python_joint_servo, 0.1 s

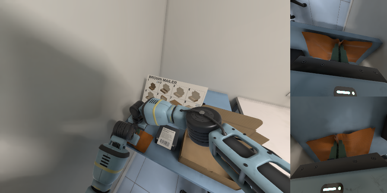R joints 100 -7 -108 49 95 -68 -98, 541 51 769, -5 5 -100, -45 -89 -2, 3. L joints 37 -7 -20 102 -3 -101 -8, 482 79 769, 26 -9 -96, 46 89 4, 3. Torso joints 436. Base. Camera 183 2 1358, 78 0 -63, 0 -100 0
right.servo_j([1.746, -0.115, -1.887, 0.849, 1.659, -1.189, -1.707])
right.gripper.move(0.003)
left.servo_j([0.644, -0.129, -0.355, 1.772, -0.049, -1.759, -0.132])
left.gripper.move(0.003)
torso.move(0.436)
base.move(0.000, 0.000, 0.000)

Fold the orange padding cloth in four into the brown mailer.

right.servo_j([1.814, 0.048, -1.877, 1.128, 1.618, -1.083, -1.512])
left.servo_j([0.685, -0.115, -0.438, 1.813, -0.102, -1.821, -0.174])
left.gripper.move(0.000)
